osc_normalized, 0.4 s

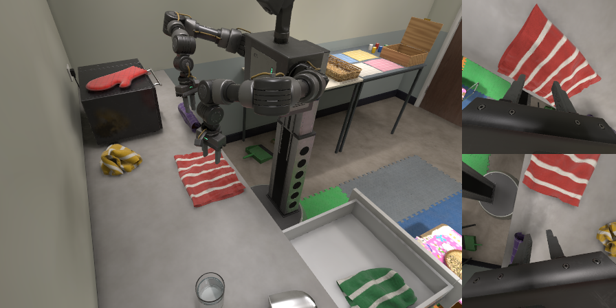R 451 -104 1092, 0 21 -98, 87 49 11, 30. L 481 232 1057, 0 -5 -100, 43 -90 5, 54. Camera 766 1016 1739, -33 -70 -63, -90 43 0

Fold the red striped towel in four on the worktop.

[0.001, -0.002, -0.001, 0.000, 0.000, 0.000, 0.46, 0.020, -0.178, -0.267, 0.045, -0.014, -0.388, -0.79]
